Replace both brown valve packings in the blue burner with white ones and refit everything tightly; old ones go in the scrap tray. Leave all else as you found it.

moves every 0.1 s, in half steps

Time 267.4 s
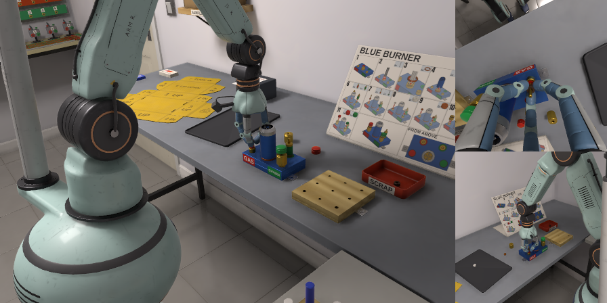C527 R505613498500600500524500597009t500487646i510506646m489506646e463484461

hold
hold
hold
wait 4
R500498500
hold
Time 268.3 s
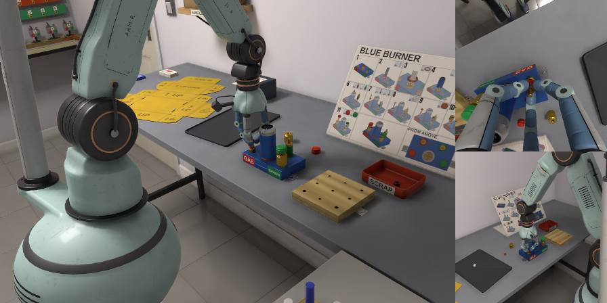C527 R505613498500600500524500597009t500487646i510506646m489506646e463484461

hold
Rt499508496i491495495m511493493
hold
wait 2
R500498500
hold
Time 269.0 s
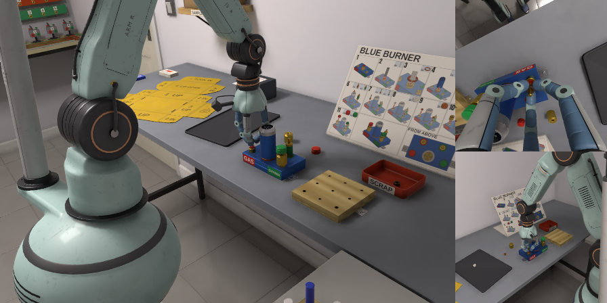C527 R505612498500600500524500597009t500487646i511505646m489506646e463484461

hold
hold
hold
hold
hold
R500498500
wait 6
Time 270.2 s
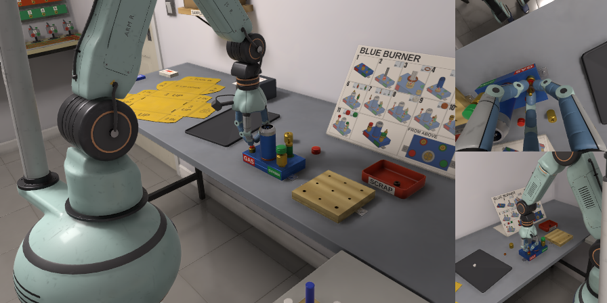C527 R505612498500600500524500597009t500487646i511505646m489506646e463484461

R499498499
hold
hold
hold
Rt499508496i490496495m511493494
hold
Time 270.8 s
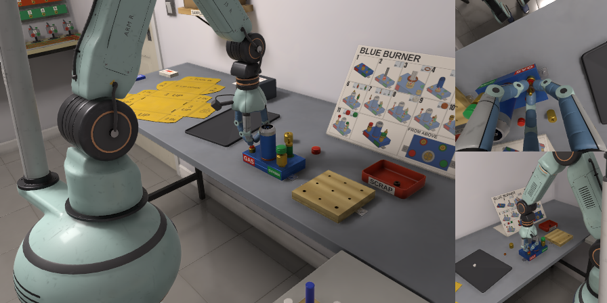C527 R505612498500600500524500597009t500487646i511506646m489506646e463483461

hold
R501498501
hold
hold
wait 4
R500498500
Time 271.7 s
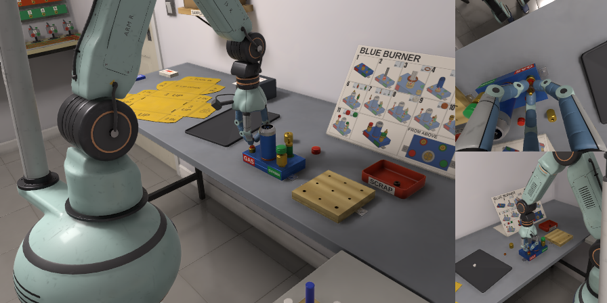C527 R505612498500600500524500597009t500487646i510506646m489506646e463483461

hold
hold
hold
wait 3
R500498500
hold
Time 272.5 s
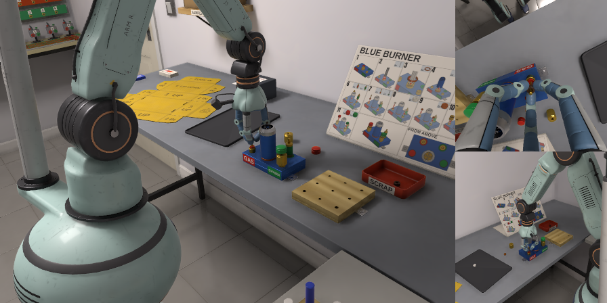C527 R505611498500600500524500597009t500487646i510506646m489506646e462483461

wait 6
R500498500
hold
hold
hold
hold
